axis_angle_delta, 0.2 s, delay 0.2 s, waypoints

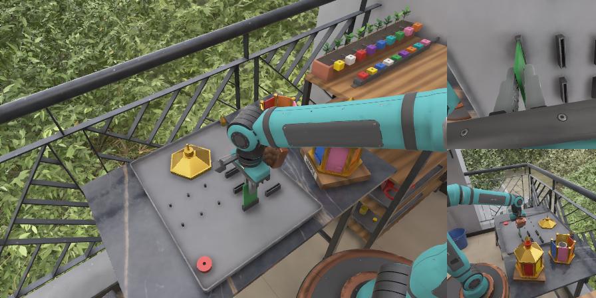R 445 254 823, 0 0 -100, 99 17 0, 9. Camera 5 480 1479, 67 -24 -71, -40 -91 -8

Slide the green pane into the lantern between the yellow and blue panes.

position: 0.2 -0.2 4.6; rotation: -0.23 0.09 0.97 0.6; gripper: 0.0
